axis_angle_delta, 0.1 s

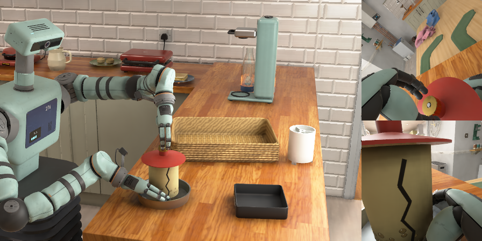R 575 -105 19, 48 60 -64, 82 -57 8, 81, tips 13 -20 98, 18 98 99, 6 98 100. L 590 -85 184, 0 0 -100, -50 87 0, 38, tips 13 -13 104, 20 -64 106, 5 -65 105. Base. Camera 1076 -1399 743, -29 90 -33, 95 31 1

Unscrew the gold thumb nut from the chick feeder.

right position: 0.0 -0.1 -1.0; rotation: 0.68 0.62 -0.39 0.2; thumb: 0.0 0.0 0.0; middle: -0.3 0.1 0.0
left position: -0.1 -0.1 -0.9; rotation: -0.13 0.72 -0.68 0.1; gripper: 3.8; thumb: 0.0 0.0 0.0; index: 0.0 0.0 0.0; middle: 0.0 0.0 0.0
base: 0.0 0.0 0.0
